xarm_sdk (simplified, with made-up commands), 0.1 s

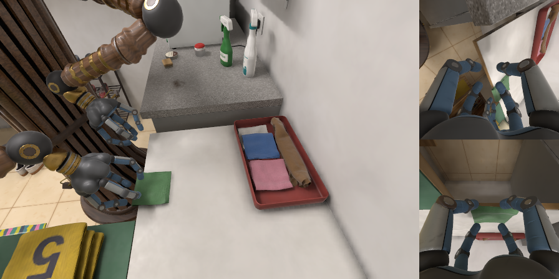R 457 -247 852, 50 23 -83, 23 89 39, 72, tips 0 -46 179, 46 0 178, 0 46 178, -45 0 179. L 345 -54 885, 67 6 -74, 46 75 47, 53, tips 0 37 179, 37 0 179, 0 -36 179, -37 0 179. Base. Camera 834 -444 1419, -26 62 -74, 94 33 -5
right.set_servo_cartesian([456.6, -247.1, 852.2, 155.1, 23.1, 155.3])
right.set_gripper_position(313)
right.move_thumb(0.0, -45.8, 178.8)
right.move_index(45.8, 0.1, 178.5)
right.move_middle(0.1, 45.8, 178.5)
right.move_ring(-45.4, 0.0, 178.8)
left.set_servo_cartesian([344.7, -53.7, 884.7, 147.5, 28.4, 131.9])
left.set_gripper_position(233)
left.move_thumb(0.0, 36.7, 179.2)
left.move_index(36.8, 0.0, 178.6)
left.move_middle(0.3, -36.3, 179.0)
left.move_ring(-36.6, -0.1, 179.0)
base.move(0.0, 0.0, 0.0)

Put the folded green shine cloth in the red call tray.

right.set_servo_cartesian([452.2, -245.1, 847.6, 152.6, 25.0, 154.3])
right.set_gripper_position(314)
right.move_thumb(0.0, -45.3, 179.2)
right.move_index(46.2, 0.1, 178.6)
right.move_middle(0.1, 46.1, 178.6)
right.move_ring(-44.9, 0.0, 178.2)
left.set_servo_cartesian([344.8, -53.7, 884.7, 147.5, 28.4, 131.8])
left.set_gripper_position(232)
left.move_index(36.9, 0.0, 178.6)
left.move_middle(0.3, -35.9, 179.0)
left.move_ring(-36.7, -0.1, 179.0)
base.move(-0.2, 0.0, 0.0)
